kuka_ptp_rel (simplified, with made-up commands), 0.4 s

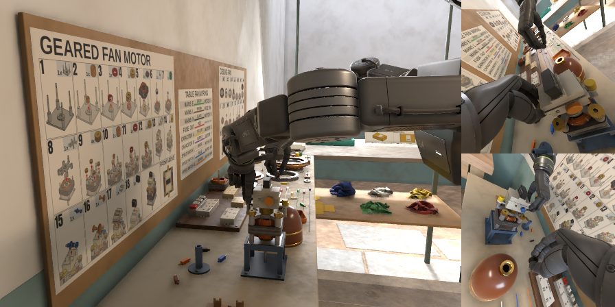R joints 127 67 -144 122 -94 27 -172, 463 -223 202, 4 4 -100, 71 70 6, 8, tips 13 30 104, 20 51 105, 5 50 104, -9 36 47, -18 35 43. L joints 91 25 -105 89 109 -37 -24, 521 -33 179, -3 -7 -100, -22 97 -6, 6, tips 12 -29 104, 20 -49 105, 5 -48 104, -9 -36 47, -18 -36 43. Torso joints 766. Camera 385 840 453, 20 -96 -18, -98 -20 0

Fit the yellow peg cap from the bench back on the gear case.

R: PTP_REL {A1 -0.05, A2 -0.08, A3 0.01, A4 -0.10, A5 0.13, A6 -0.05, A7 -0.09}
R: GRIP(0.0)
L: PTP_REL {A1 -0.06, A2 -0.05, A3 0.05, A4 -0.14, A5 0.07, A6 -0.07, A7 -0.11}
L: GRIP(11.2)
L: SET_thumb({thumb_x -2.3, thumb_y 13.4, thumb_z 3.8})
L: SET_index({index_x 1.8, index_y -9.7, index_z 2.8})
L: SET_middle({middle_x 0.2, middle_y -7.4, middle_z 2.4})
